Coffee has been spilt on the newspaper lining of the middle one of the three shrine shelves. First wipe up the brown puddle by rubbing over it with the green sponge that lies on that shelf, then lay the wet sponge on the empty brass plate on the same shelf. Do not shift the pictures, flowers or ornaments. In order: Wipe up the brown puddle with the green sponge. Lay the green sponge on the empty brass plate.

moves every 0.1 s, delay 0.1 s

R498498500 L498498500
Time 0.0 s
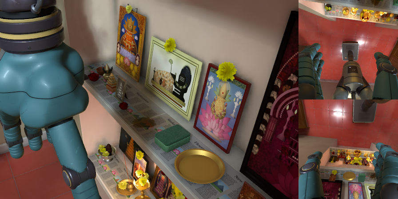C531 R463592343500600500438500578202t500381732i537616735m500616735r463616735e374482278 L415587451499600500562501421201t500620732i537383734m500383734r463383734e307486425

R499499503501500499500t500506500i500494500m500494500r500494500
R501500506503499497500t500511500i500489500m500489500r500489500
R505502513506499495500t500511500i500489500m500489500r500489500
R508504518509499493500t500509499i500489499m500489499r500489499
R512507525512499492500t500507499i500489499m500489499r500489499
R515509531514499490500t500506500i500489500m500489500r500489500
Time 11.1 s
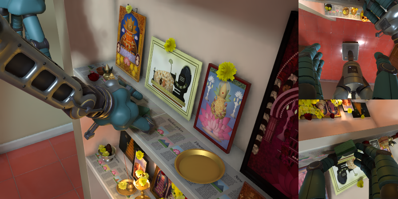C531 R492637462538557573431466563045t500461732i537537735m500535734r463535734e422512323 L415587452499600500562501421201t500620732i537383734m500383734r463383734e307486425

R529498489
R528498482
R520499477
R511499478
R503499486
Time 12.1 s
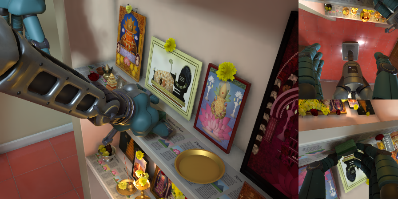C531 R505637454538557573431465563045t500462732i537538735m500535734r463535734e429518313 L415587452499600500562501421201t500620732i537383734m500383734r463383734e307486425

R501490493500502500500
R506485486500504500500
R511480478500507500500
R516480470499509500500
R519481465499510499500
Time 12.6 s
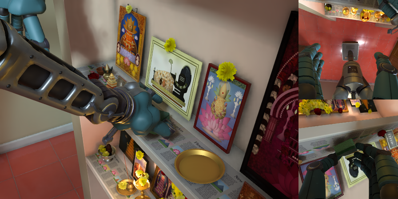C531 R508633449541557571434465567045t500461732i537538735m500535734r463535734e425513312 L415587451499600500562501421201t500620732i537383734m500383734r463383734e307486425

R521485461499511500500
R523489459500512500500
R524490459500512500500
R523493458499511500500e490492501
R523493459499511499500e491493502
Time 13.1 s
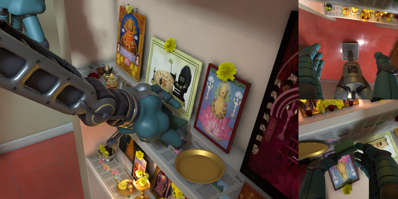C531 R520627429554557562448465578045t500461732i537538735m500535734r463535734e416504310 L415587451499600500562501421201t500620732i537383734m500383734r463383734e307486425

R523496458499511499500
R522498461499511499500
R520502465499511500500
R516506471499509500500
R512512477499507500500
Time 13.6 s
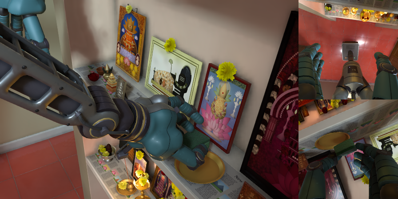C531 R532626409564557551462465586045t500461732i537538735m500535734r463535734e413501309 L415587451499600500562501421201t500620732i537383734m500383734r463383734e307486425

R507516484499505500500
R503517492
R500513498500501499500
R498508500
R497504501
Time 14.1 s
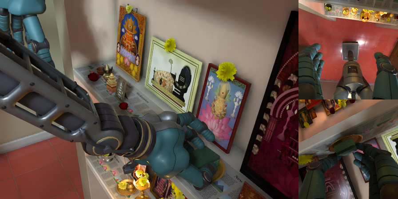C531 R536634402567558547468465588045t500461732i537538735m500535734r463535734e416504311 L415587451499600500562501421201t500620732i537383734m500383734r463383734e307486425

hold
hold
R498497500
hold
hold
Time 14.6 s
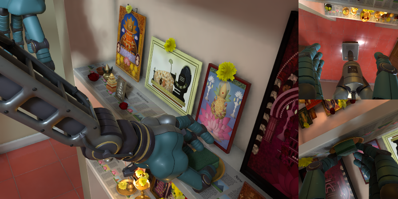C531 R536635402567557547468466588045t500461732i537538735m500535734r463535734e416504311 L415587451499600500562501421201t500620732i537383734m500383734r463383734e307486425

hold
hold
R498497501
hold
hold
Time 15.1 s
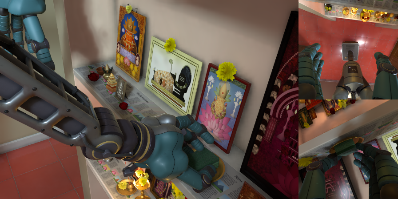C531 R536635402567557547468466588045t500461732i537538735m500535734r463535734e416504311 L415587451499600500562501421201t500620732i537383734m500383734r463383734e307486425

hold
Rt500501500i500498499m500501500r500501500
Rt500499500i500499499m500502500r500502500
R497496500t500493500i500505499m500508500r500508500
R497494500t500497500i500501500m500503500r500503500
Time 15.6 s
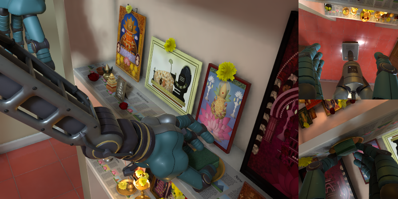C531 R536635402567557547468466588046t500461732i537538735m500535734r463535734e416504311 L415587451499600500562501421201t500620732i537383734m500383734r463383734e307486425

R497490500t500493500i500506500m500507500r500507500
R497487499t500490500i500510500m500510500r500510500
R494480497t500489500i500511500m500511500r500511500
R489475494m500508500r500508500
R480470489
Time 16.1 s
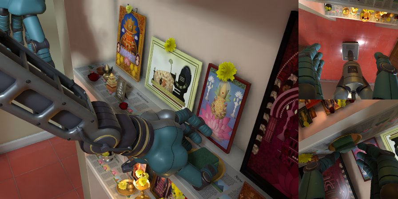C531 R535631402567557547468466588070t500449732i537548735m500548735r463548735e413502310 L415587451499600500562501421201t500620732i537383734m500383734r463383734e307486425

R472471484
R466475480
R464480479
R462485478
R463488479
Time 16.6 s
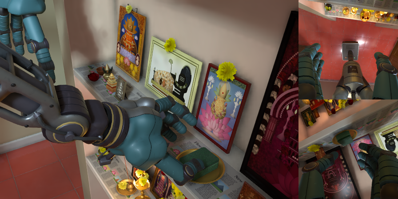C531 R522618394568557547468465588077t500446732i537551735m500551735r463552734e399491301 L415587451499600500562501421201t500620732i537383734m500383734r463383734e307486425

R467491481
R472493484
R480495488
R486496493
R493498497
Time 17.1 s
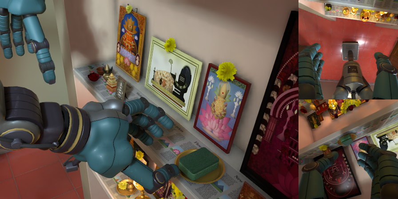C531 R508614385568557547468465588077t500446732i537551735m500552734r463552734e388485292 L415587451499600500562501421201t500620732i537383734m500383734r463383734e308487425

hold
hold
R498498500
hold
hold
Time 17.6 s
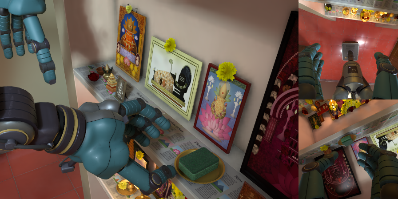C531 R506614384567557547468466588077t500446732i537551735m500552735r463552734e387485291 L415587451499600500562501421201t500620732i537383734m500383734r463383734e307487425

hold
hold
hold
hold
hold
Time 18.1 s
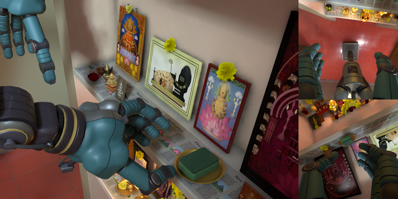C531 R506614384567557547468466588077t500446732i537551735m500552735r463552734e387485291 L415587451499600500562501421201t500620732i537383734m500383734r463383734e307487425

hold
hold
hold
hold
hold
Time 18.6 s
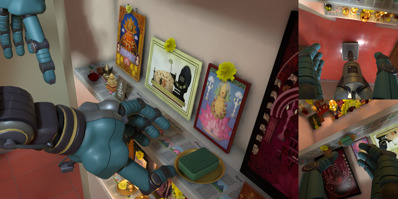C531 R506614384567557547468466588077t500446732i537551735m500552734r463552734e387485291 L415587451499600500562501421201t500620732i537383734m500383734r463383734e307487425

hold
hold
hold
hold
hold
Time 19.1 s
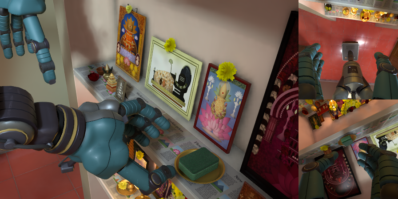C531 R506614384567557547468466588077t500446732i537551735m500552734r463552734e387485291 L415587451499600500562501421201t500620732i537383734m500383734r463383734e307487425

done
